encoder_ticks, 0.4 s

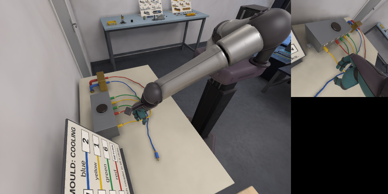R joints -56 70 -51 86 32 46 78, 563 141 100, -6 20 -98, 29 -93 -21, 25, tips 15 27 124, 23 67 125, 6 67 125, -10 40 66, -21 39 59. Torso joints 868. Base. Camera 673 516 648, -24 -67 -70, -94 35 -1
1414,2845,1463,3023,2417,2574,2930,25,15,27,124,23,67,125,6,67,125,-10,40,66,-21,39,59,868,0,0,2048

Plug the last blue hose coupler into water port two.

1357,2823,1492,3062,2368,2454,2807,25,15,26,124,23,67,125,6,67,126,-10,40,66,-21,39,59,868,0,0,2048
